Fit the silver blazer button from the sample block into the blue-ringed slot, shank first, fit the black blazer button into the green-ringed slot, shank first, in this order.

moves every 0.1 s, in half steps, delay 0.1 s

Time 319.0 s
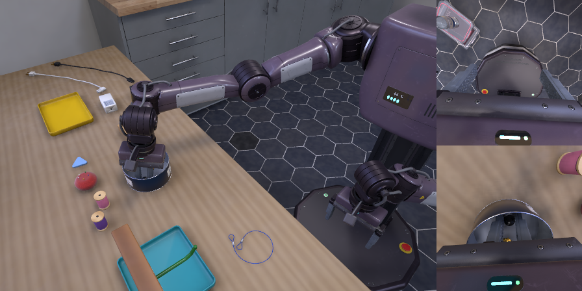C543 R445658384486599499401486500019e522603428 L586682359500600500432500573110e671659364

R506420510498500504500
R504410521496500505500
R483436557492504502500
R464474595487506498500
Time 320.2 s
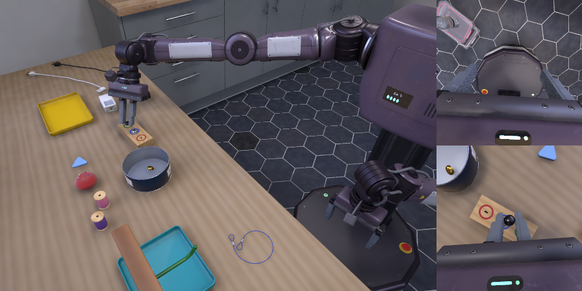C543 R425644433485590459404495526019e517593460 L586682359500600500432500573110e671659364

R489524535486510499500e504514514
R501522509e502518499
R503514498e500512493
hold
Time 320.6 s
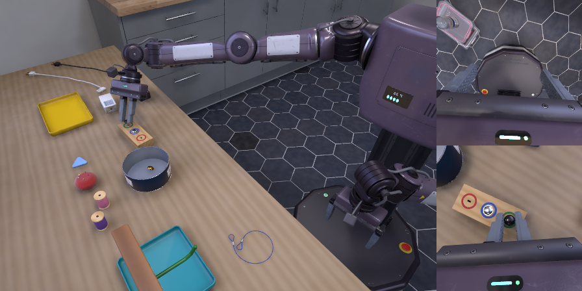C543 R420649442482584449406500533019e518596464 L586682359500600500432500573110e671659364

hold
hold
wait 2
R508496498
hold
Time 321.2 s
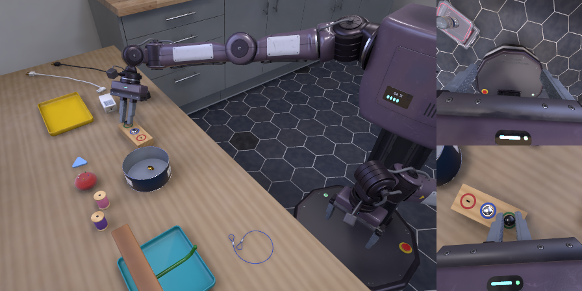C543 R420650442482584449406500533019e518596464 L586682359500600500432500573110e671659364

R508496498
hold
hold
R504500500
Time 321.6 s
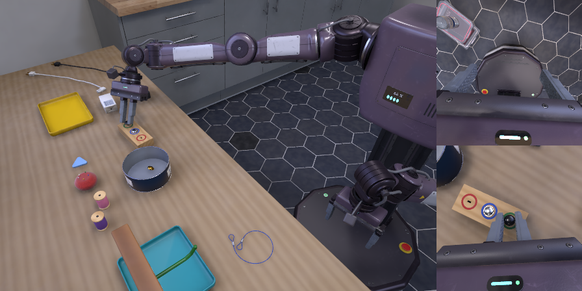C543 R420650442482584449406500533019e518596464 L586682359500600500432500573110e671659364

R504502500e500510493
R504502500e500516488
R506504499e501514490
R506502499e500510493
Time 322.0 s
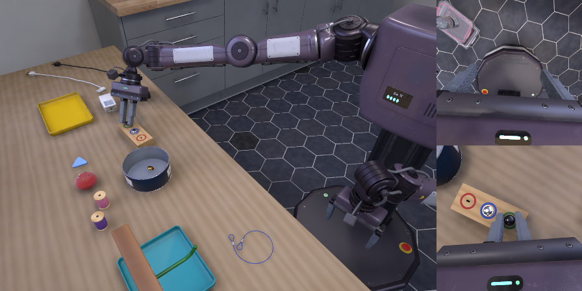C543 R420650442482584449406500533019e518598462 L586682359500600500432500573110e671659364

Re501508494
R504498500
hold
hold
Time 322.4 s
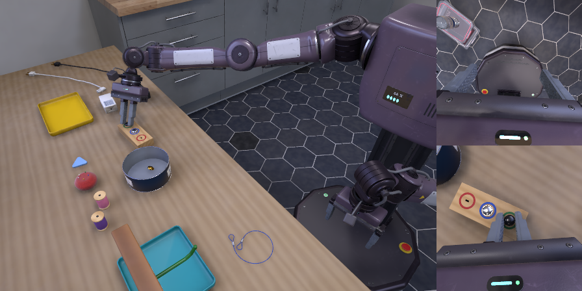C543 R420651442482584449406500533019e518600461 L586682359500600500432500573110e671659364

R506496499501498502511
hold
R506498499500500500500
hold
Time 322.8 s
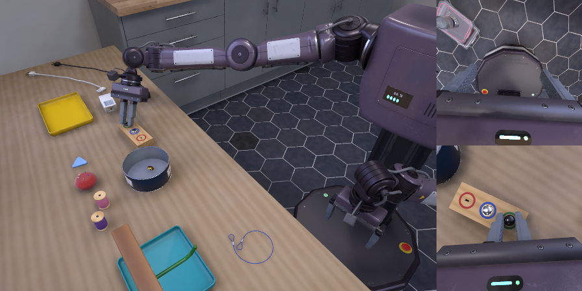C543 R420651442482584449405499533019e518600461 L586682359500600500432500573110e671659364

hold
hold
R506494501
R509482506e501508494
R512468512
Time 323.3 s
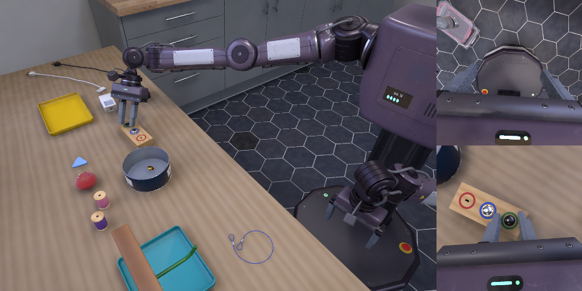C543 R420651442482584449406500533030e518600461 L586682359500600500432500573110e671659364

R519450512
R523434511
R527428509
R528432507
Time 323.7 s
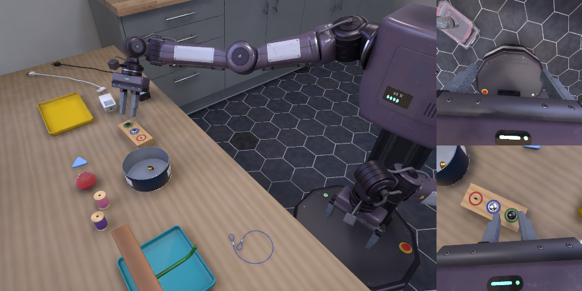C543 R423641445482584450406499533030e518602459 L586682359500600500432500573110e671659364

R521448504
R516466499
R512482500
hold
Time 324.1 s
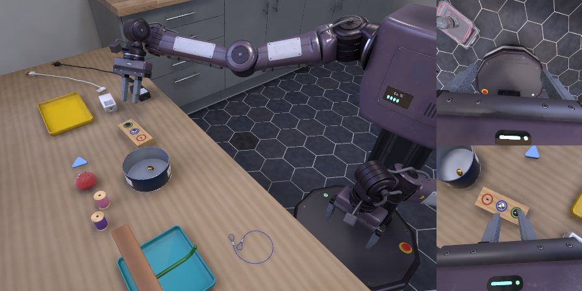C543 R427631446482584449406499533030e518601456 L586682359500600500432500573110e671659364

hold
hold
hold
hold
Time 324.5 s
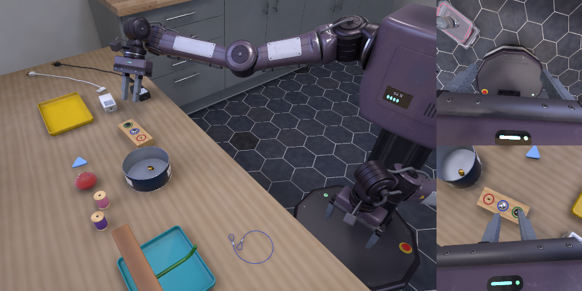C543 R427630446482584449406500533030e518600455 L586682359500600500432500573110e671659364

hold
hold
hold
hold
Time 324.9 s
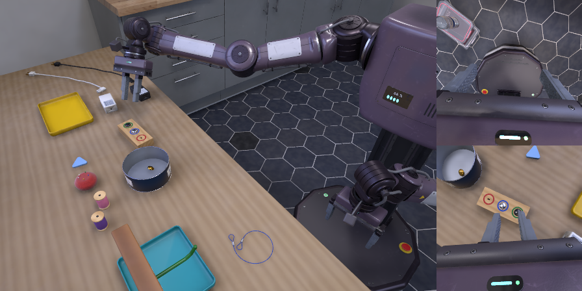C543 R427630446482584449406500533030e518600456 L586682359500600500432500573110e671659364

done
